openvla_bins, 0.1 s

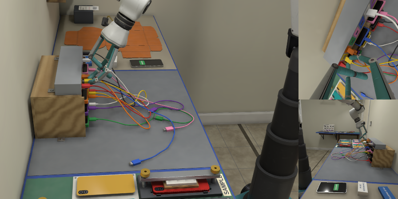R -192 -67 1213, -54 78 33, 84 44 32, 40, tips 0 53 154, 13 3 199, -12 6 200. Base. Camera 1596, 5 -86 -50

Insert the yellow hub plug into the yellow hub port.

127 128 128 128 128 128 37 128 128 128 128 128 128 128 128 128 128 128 128
